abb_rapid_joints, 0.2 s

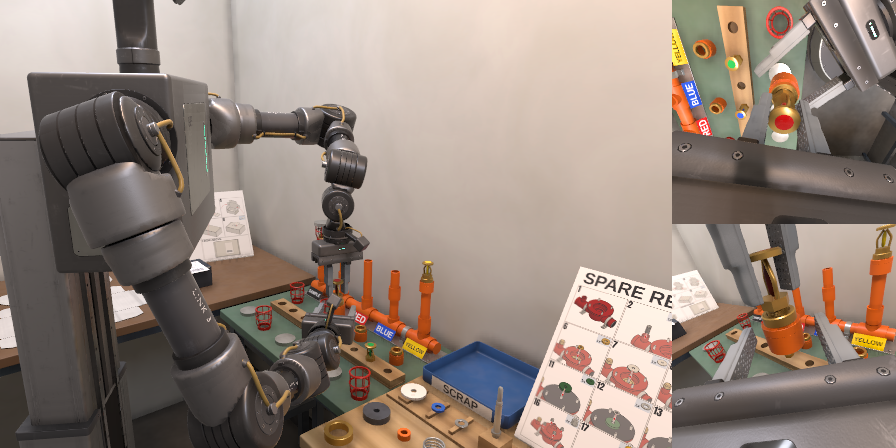R joints 19 7 -70 81 -3 10 -160, 398 196 185, 31 95 0, 95 -31 0, 66. L joints 89 29 -112 124 -72 -13 113, 398 197 237, 0 0 -100, -95 -32 0, 28. Torso joints 901. Base. Camera 268 -837 668, 12 96 -25, 99 -12 1
T_ROB_R: MoveAbsJ [19.3,6.7,-70.3,80.7,-2.8,9.9,-160.2], vmax, fine, tool0;
T_ROB_R: g_MoveTo 66.2;
T_ROB_L: MoveAbsJ [89.4,28.5,-112.0,124.5,-71.9,-12.8,112.8], vmax, fine, tool0;
T_ROB_L: g_MoveTo 28.4;
Set_torso [901.2];
Set_base [0.0,0.0,0.0];

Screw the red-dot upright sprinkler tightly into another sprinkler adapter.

T_ROB_R: MoveAbsJ [19.6,5.4,-70.4,79.2,-2.8,10.1,-160.3], vmax, fine, tool0;
T_ROB_L: MoveAbsJ [90.8,28.2,-114.4,124.6,-69.3,-13.0,139.7], vmax, fine, tool0;
T_ROB_L: g_MoveTo 0.8;
